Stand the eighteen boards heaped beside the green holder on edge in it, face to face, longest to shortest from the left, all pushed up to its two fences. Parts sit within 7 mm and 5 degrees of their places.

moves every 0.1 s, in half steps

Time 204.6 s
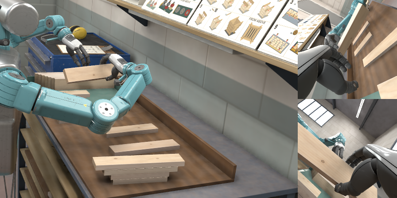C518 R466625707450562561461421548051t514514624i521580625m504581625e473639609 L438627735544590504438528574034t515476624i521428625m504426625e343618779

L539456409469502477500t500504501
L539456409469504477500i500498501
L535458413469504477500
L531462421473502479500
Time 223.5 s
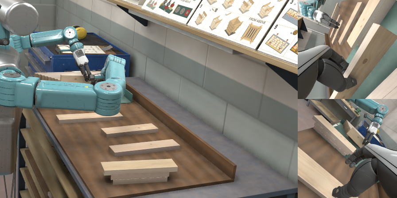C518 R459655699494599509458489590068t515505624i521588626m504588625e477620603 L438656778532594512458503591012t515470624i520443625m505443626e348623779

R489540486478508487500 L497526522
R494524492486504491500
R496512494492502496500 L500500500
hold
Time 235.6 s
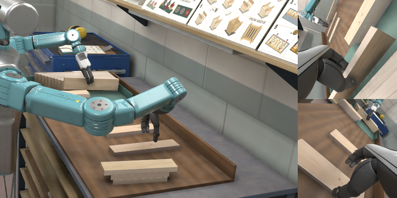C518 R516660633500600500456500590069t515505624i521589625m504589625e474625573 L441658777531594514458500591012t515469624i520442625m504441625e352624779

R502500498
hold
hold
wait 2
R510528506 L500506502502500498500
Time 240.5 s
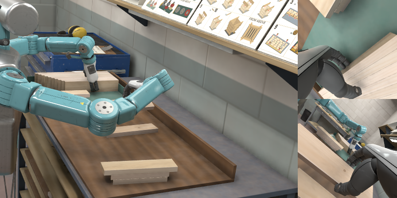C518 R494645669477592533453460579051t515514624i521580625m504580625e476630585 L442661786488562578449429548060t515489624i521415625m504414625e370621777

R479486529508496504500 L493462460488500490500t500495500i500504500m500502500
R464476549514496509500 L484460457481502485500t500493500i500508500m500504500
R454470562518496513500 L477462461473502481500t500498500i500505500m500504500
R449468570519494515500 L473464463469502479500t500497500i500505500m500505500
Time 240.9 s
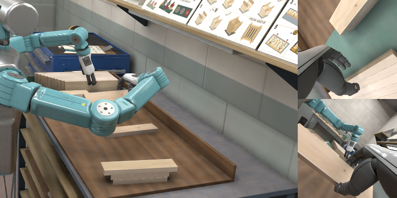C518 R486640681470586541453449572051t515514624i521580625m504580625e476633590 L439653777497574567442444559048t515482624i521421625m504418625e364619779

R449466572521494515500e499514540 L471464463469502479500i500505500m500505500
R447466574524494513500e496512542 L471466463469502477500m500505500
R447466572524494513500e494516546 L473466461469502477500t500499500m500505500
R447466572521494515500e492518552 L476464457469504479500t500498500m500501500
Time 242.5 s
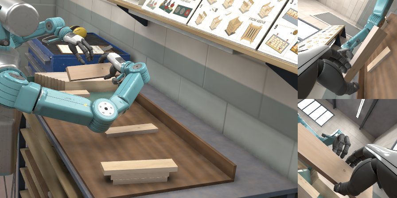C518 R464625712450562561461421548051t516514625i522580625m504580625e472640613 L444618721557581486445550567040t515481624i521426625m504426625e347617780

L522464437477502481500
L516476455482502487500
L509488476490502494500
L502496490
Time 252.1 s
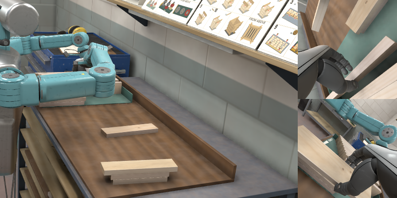C518 R438643727485596524455472585051t515514625i522580625m504581625e470616627 L448660775515588546447468579033t515479625i521432625m504431625e362622779

R562462456531490521500 L502494492531488517500t500514500i500483500m500484500
R564464456531490519500 L502498492533488517500t500508500
R564466454531490519500 L504502494533488517500m500494500
R564466454531490521500 L502508498531488517500
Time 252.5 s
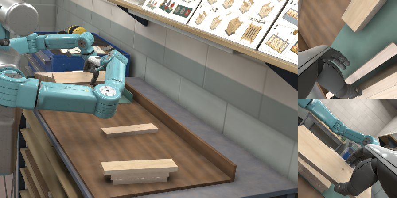C518 R450635718469584544455446571051t515514625i522580625m504581625e474629613 L448659774499575566446444563061t515492625i521415625m504416625e371619777

R564466456531488521500 L500512500529488515500
R560466460529488519500 L498512502524490513500
R555470462527490517500 L496510504516494509500
R541478471521494515500e496518494 L494508506508498504500
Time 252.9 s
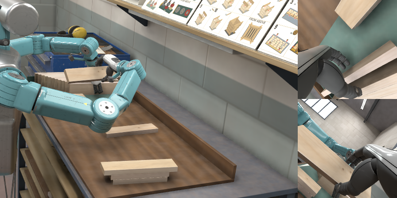C518 R463627709455567558459426554051t515514625i522580625m504581625e473639609 L447661775488562578448429548062t515492625i521415625m504415625e377619775

R525486483514496511500 L494508510
R510492492 L493504518
L493502526
L495500528
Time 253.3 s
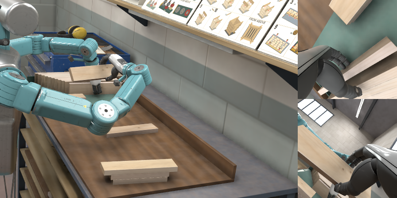C518 R466625707451561561462421548051t515514625i522580625m504581625e473640608 L446662779487561579449428547063t515492625i521415625m504415625e375619776

L495502526
L495502522
L497500518
L498498512
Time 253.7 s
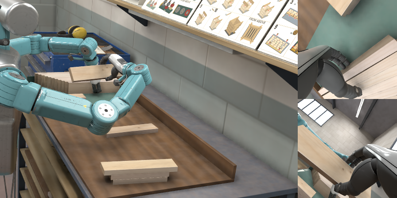C518 R466625707451562561462421548051t515514625i522580625m504581625e473640608 L445662784488561578449428547063t515492625i521415625m504414625e373619776

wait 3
Lm500501500
hold
hold
R498500502 Lm500502500
Li499501501
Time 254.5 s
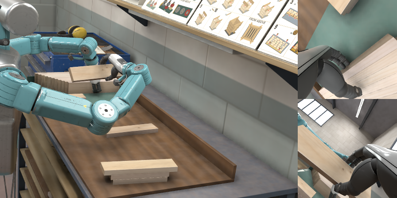C518 R466625707451562561462421548051t515514625i522580625m504581625e473640608 L445662784488561578449428547063t515492625i521414625m504414625e373619776

hold
hold
hold
L499484482498500498500t500496500i500497500m500501500
L497464464492500494500t500490500i500497499m501500500
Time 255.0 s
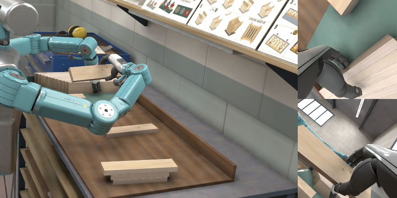C518 R466625707451562561462421548051t515514625i522580625m504581625e473640609 L445661783488561578448429548062t515492625i521414626m504415625e373619776

L490456458482502487500t500489500i501497499m500499500
L481460461475502483500t500499500i501500500m500502500
R500498500 L475462463471502479500t500496499i500507500m500507499
Rt502540488i499475495m501485497 L473462463471502479500t500498500i500505500m500505500e440490512
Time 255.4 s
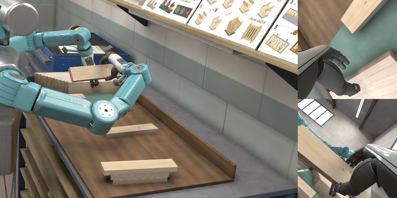C518 R466625707451562561462421548051t515514625i522580625m504581625e473640609 L442653774497574567442444559054t515484625i521413626m504417625e366617778

L471462463469502479500i500509500m500505500
L473462461469504477500i500505500m500504501
L475464459469504477500i500505500m500505500
L480464457469502479500i500505500m500504500
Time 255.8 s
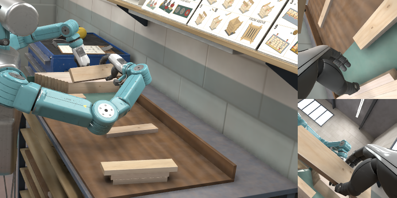C518 R466625707451562561462421548051t514514624i522580625m505581626e473640609 L437645765512586549436469570044t515481625i521421626m504423625e353616780

L486464453469502479500t500494499m500501500
Rt505540488m500484496 L492462448469502479500t500499500i500502500m500501500
L498460442467502477500i500501500
L506460434467504477500
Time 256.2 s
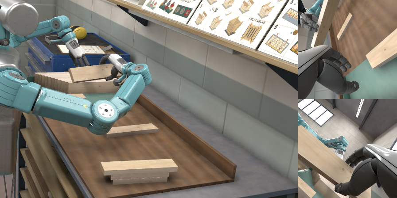C518 R466625707451562561462421548051t514514624i522580625m505581626e473640609 L435637752527592528434497575039t515479625i521425626m504425625e345616779

L515458428469504479500
L521456425469504479500
L525456419469502477500
L527456415469502477500e518496501
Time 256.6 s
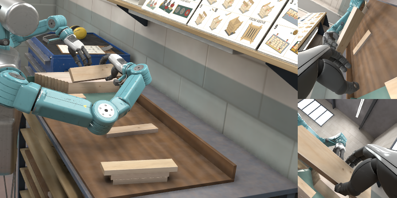C518 R466625707451562561462421548051t514514624i522580625m505581625e473640609 L440628736543590506437524574040t515480625i521425626m504425625e346617779

L529456413469504477500
L531456415469504477500
L529458419471502477500
L525462425473502479500
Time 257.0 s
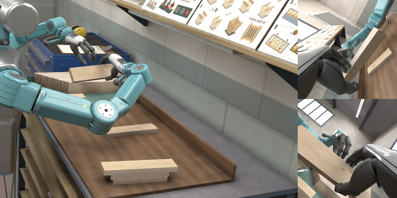C518 R466625707451562561462421548051t514514624i522580625m505581625e473640609 L447618717557581486445550567040t515480625i521425626m504425625e353616780

Rt506540488 L518472443479502483500
L511482464486502489500
L505492484
hold
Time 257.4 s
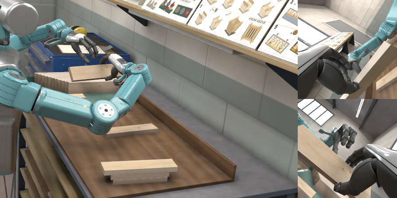C518 R466625707451562561462421548051t516514625i522580625m505581625e473640609 L450613708563575477450561561040t515480625i521425626m504425625e358617779

L500500500
L500500500498500500500
hold
hold
L504508496t500494500i500506500m500505500
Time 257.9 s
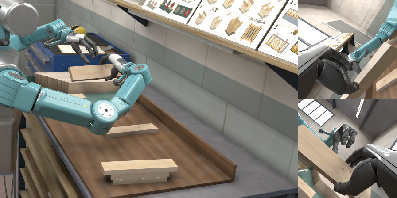C518 R466625707451562561462421548051t517514625i522580625m504581625e473640609 L450613707563574476450562561040t515480625i521425626m504425625e358617779

L508518490500502500500
L515532481t500494500i500506500m500505500
L519540477500502500500t500495500i500506500m500505500e524510497
L517536479500502502500t500495500i500506500m500505500
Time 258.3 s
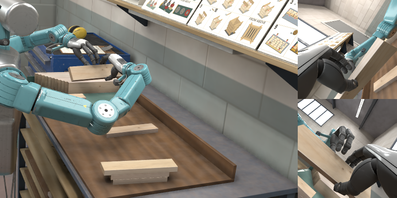C518 R466625707451562561462421548051t517514625i522580625m504581625e473640609 L452619704562574476451562561026t516473625i521433626m504431625e362620779

Rt502540488 L511524486t500495500i500506500m500505500
L504512492t500495500i500506500m500505500
Lt500500499i500506500m500505500
Li500506500m500505500
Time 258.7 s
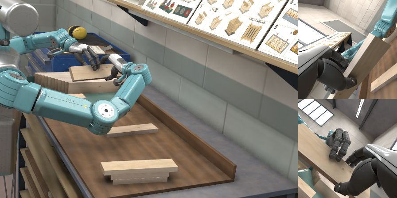C518 R466625707451562561462421548051t515514625i522580625m504581625e473640609 L454622702562575475450561562016t515470625i521440626m504438625e364621779

Li500501500m500505500
Lm500505500
Lm500505500
Lt500497500i500504499m500501499
Lt501490498i499509497m500502498
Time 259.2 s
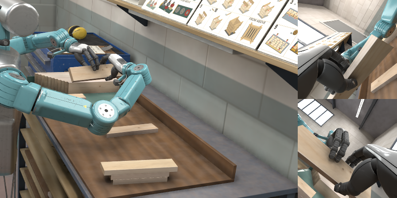C518 R466625707451562561462421548051t515514625i522580625m504581625e473640609 L454622702562575475451561562015t515472624i521442626m504443626e364621779

Lt501483496i499512496m500504497
Lt501482495i499511496m500505498
Rt502531493i499481497m500488498 Li500512496m500506498
Rt501511499i500493500m500496500
Rt500499500i500501500m500501500
R502498498t500499500i500501500m500501500
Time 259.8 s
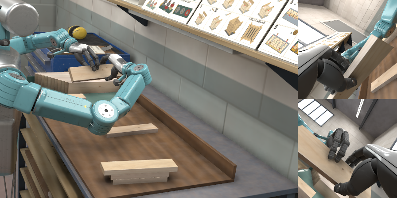C518 R466625707451562561462421548054t516512625i522581626m504581626e473640609 L454622702562575475450561562012t515471624i522444626m504443625e364621779

R504496494t500499500i500502500m500502500
R519486475498500498500t500499500i500502500m500502500
R536476449496500498500t500495500i500505500m500505500
R545482424490504496500t500491500i500508500m500508500 L502500500
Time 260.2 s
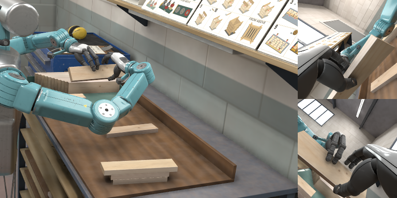C518 R470622701451563561461422549059t515510625i522584626m504584626e474638605 L454622702562575475451561562012t515471624i522444626m504443626e364621779

R544496406486506491500t500494500i500505500m500505500e511478422 L502502506500502500500t502482494
R540512397482508489500t500498500i500501500m500501500e505480410 L499510522504502502500
R534522397480508491500e499486412 L496518542510504506500
R532526399480508491500e493490418 L494528564516506511500
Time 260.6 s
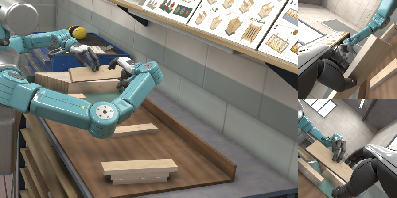C518 R479624680459573555460431560069t515504625i522589626m504589626e475634587 L454625707560577477450558565012t515470624i522444626m504443626e361620779

R532526399480506489500e489488422 L493536582522508513500
R532524397480506489500e487486425 L493540590524510513500
R532524399480508489500e485486431 L493542592524510513500
R532526399480508489500e480484435 L493542592524508513500
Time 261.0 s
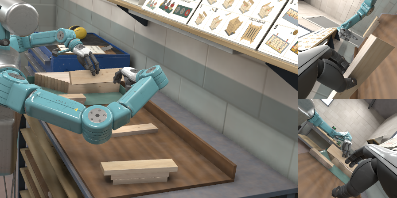C518 R486630658468583547459444572069t515505625i522588626m504588626e472632571 L452633725551585486450542576012t515470624i522444626m504443626e354621780

R532526399480508491500e478482439 L493542594524508513500
R532526399480508491500 L493544594523508515500
R534526399478508489500 L493544592523508515500
R534526399478506489500 L493542592526510513500
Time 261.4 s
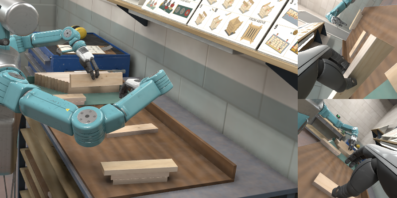C518 R493636636477590536460458581069t515505625i522588626m504588626e467629559 L450643746542591498452524584012t515470624i522444626m504443626e353622780

R532526399480506489500 L493542592526510513500
R532526399480508489500 L495542588523508515500
R532526399480510489500 L495544580522506513500
R532526401480508491500e477482467 L496542560516504509500
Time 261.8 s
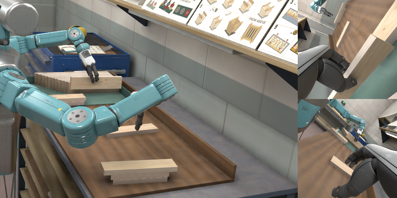C518 R500642614486596524462473589069t515505625i522588626m504588626e462626550 L448652765533594510456506590012t515470624i522444626m504443626e356623779

R532526401480508491500 L497538538512502506500
R532526399480508489500 L497522518
R532526399478508489500
R532526403480508489500 L500500500
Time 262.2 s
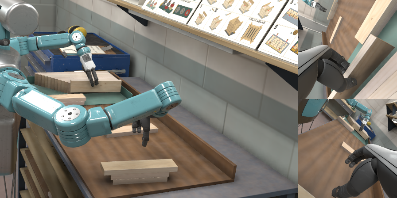C518 R507647592494599511466488593069t515505625i522588626m504588626e458624545 L447658770531594514457500590012t515470624i522444626m504443626e356624779

R529524413482508489500 Lt503483495m500506497
R522518433484506493500
R514510456490502496500
R507506480
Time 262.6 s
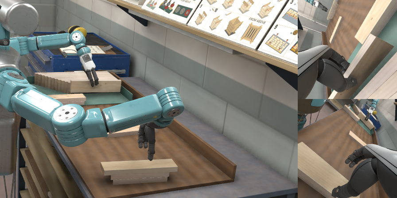C518 R512651577499600501470499595069t515505625i522588626m504588626e457623544 L448658770531594515457500590012t516470624i522444626m504443625e357624779

R502502494498502498500
hold
hold
hold
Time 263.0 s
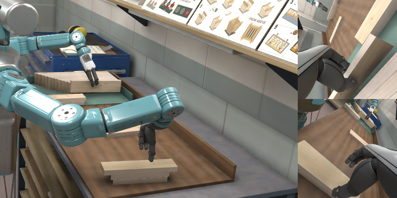C518 R512652576500600500471500596069t515505625i522588626m504588626e457623543 L448658770531594515457500590012t516470624i522444626m504443625e357624779

R508528502 L502510502500500498500
R516554505 L504520506498500496500
R514556503 L508524508498500496500
R506538502 L512520508498498496500
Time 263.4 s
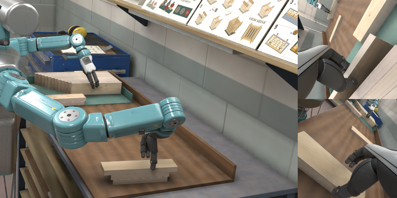C518 R515660576500600500471500596069t515505625i522588626m504588626e458625545 L449661771533594514457502590012t516470624i522444626m504443625e356625779

R500518500 L512512506
L510504504
L508502502
hold
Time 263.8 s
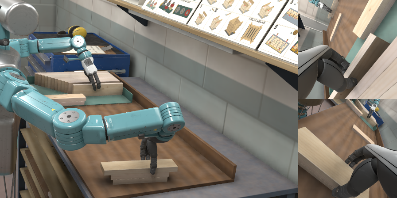C518 R515662576500600500471500596069t515505625i522588626m504588626e458626544 L450663772533593513457503590012t517470624i522444626m504443625e358626779

R502500500
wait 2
Lt500482494i498512495
Rt500501500i499498500m500497500 Lt500487496i498509496m501504498
R502502500t500503500i499496500m500495500 L502498504t500495499i499503499m500501499
L502496508502500500500t500501500i501499500m500499500
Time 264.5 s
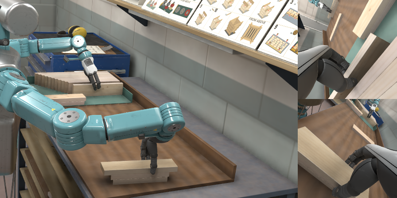C518 R515662576500600500471500596064t515506625i521586626m504585626e458626545 L450662772533593514457502590013t517471624i522443626m504443625e358626779

R500502500t500503500i500496500m500495500 L502494504510496504500t500501500i501499500m499499500e502488500
Rt500503500i500496500m500494500 L502494498520492509500t500502500i501498500m500498500
Rt500503500i500496500 L502492494528488513500t500502500i500498500m500498500
Rt500503500i500496500m500500499 L504494490531488517500t499505500i500493500m500493500
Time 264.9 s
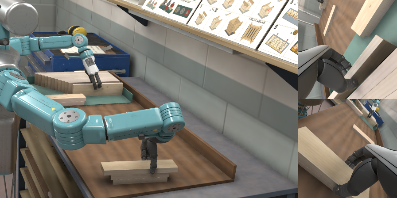C518 R515663576500600500471500596057t516509625i521581626m504580626e458626544 L451661773525592530451485586018t517474624i523441626m504440625e359624779

Rt500499500i500495500 L506492490531486517500t499510500i499486500m500487500
Ri500495500 L504492490533486517500t499514500i499482500m500484500
Rt500507500m500497500 L504492490533486517500t499516500i499481500m500482500
Rt501524497i500488498m500491499 L504494490533488517500t499512500i499486500m500486500e542478492
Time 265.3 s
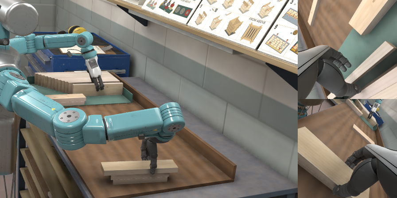C518 R515663576500600500471500596055t515509625i521578626m504580625e458626545 L451659771509584553447459574054t516489625i522420626m504421625e367620778

Rt502538492i500479495m500487497 L504500492531488517500t499506500
Rt503540490i500476494m500487497 L502504494531486515500t500501500
R500498502t503541489i499473493m500485496 L500510498533486515500
R500490504m500484496 L500512500531488517500
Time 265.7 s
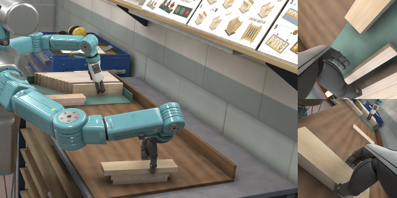C518 R515662576500600500471500596051t515512625i521578626m504578625e458626544 L451660771494569572447437556062t515492625i521415626m504415625e376617775

R495466514502500502500 L498512502526492513500
R489446528504498502500 L496510504518494509500
R478444553510496504500e508488504 L494508506
R471454575514494509500e506494506 L494506510502500502500
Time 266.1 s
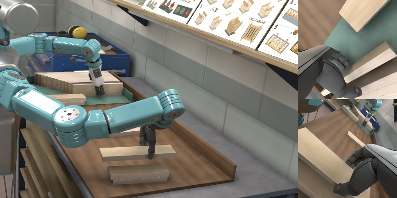C518 R512652585498600505469495595051t515512625i520578626m504578625e458624545 L450662773488561579449428547062t515492625i521415626m504415625e381617774

R467466589516492511500e506500508 L495506518500500502500
R464476595518492511500 L495502526
R464478595520492509500 L495500528
R467480593518492509500 L495500526
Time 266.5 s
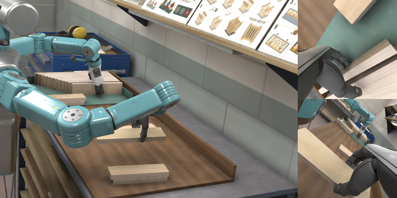C518 R504647605491598517464481591051t515512625i520578626m504578625e460625547 L449662778487561579449428547062t515492625i521415626m504415625e379618774

R471484577516494509500 L495502522
R480488555512496506500 L495502520
R489494528
R496498508502500502500
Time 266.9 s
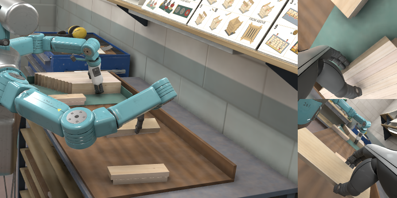C518 R500645615487597523462474589051t515512625i520578626m504578625e462627550 L448662781487561579449428547063t515492625i521414626m504414625e377618775

R500500500 L500500502
Li500500499m501500500
hold
R498498508502498500500 L498490492498500498500t500494500i500498500
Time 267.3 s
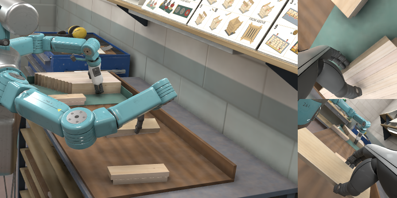C518 R500645615486596523463473589051t515512625i520578626m504578625e462627550 L448662781487561578449428547063t515492625i521414625m505414625e377618775

R493494520504498502500 L497472474494500496500t500489500
R484490541508496504500 L493460462488502490500t500497500i500504500m500502500
R476486567512494506500 L485458461481502485500t500495500i500510500m499504500
R467482587516494509500e517508529 L475460465473502481500t500498500i500504500m499505500e451486514
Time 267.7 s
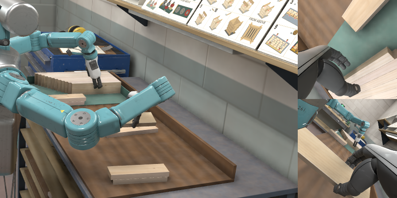C518 R496642627482594529461466585051t515512625i520578626m504578625e464629553 L446654773494570571444438555052t515485625i521419625m504417625e373616776

R464478597518494509500e519510533 L471462467469502479500t500497500i500505500m500505500
R462478599520492511500e521514541 L469462467469502479500t500497500i500505500m500505500
R462480599520492511500 L469462467469502479500i500505500m500505500
R462480599518492511500 L471462465469502477500i500504500m500505500
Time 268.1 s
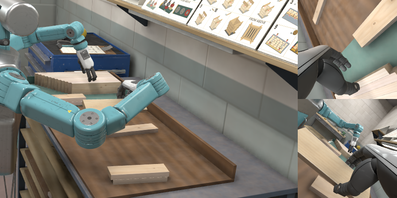C518 R488638648473588540459452578051t515512625i520578626m504578625e469631562 L440647765508584554437462568043t515481625i521424625m504423625e361615779

R462478599518492509500 L473464463469502477500t500494499i500504500m500502500
R464478599520492509500 L479464459469504479500t500499500i500501500m500502500
R464480599520494511500e518512563 L486462453469504479500
R464480599518494511500 L492460446469502477500
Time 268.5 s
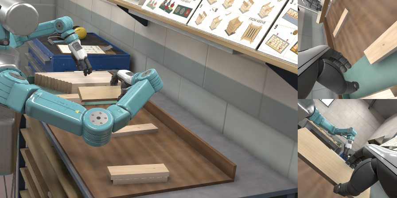C518 R480633670465580549459440568051t515512625i520578626m504578625e473635575 L437639755523591534434489575039t515480625i521426625m504425625e349615780

R464478599518492509500 L500460440469502477500
R464480599520492509500 L508460434469504479500t500501500
R464482599520492511500 L515458430469504479500
R464482597518494511500e499512582 L519456423469502477500
